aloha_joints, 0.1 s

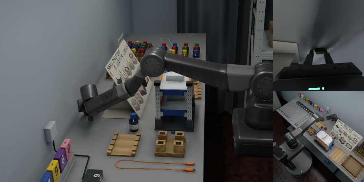R joints 4 89 31 -51 51 -86, 852 -237 18, 24 -62 -74, 93 37 0, 34. Torso joints 526. Base. Camera 283 1454 936, 17 -89 -42, -98 -17 -5
[0.077, 1.550, 0.544, -0.882, 0.897, -1.502, 0.31, 0.526, 0.000, 0.000, 0.000]

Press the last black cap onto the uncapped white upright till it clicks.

[0.077, 1.550, 0.544, -0.881, 0.897, -1.503, 0.00, 0.526, 0.000, 0.000, 0.000]
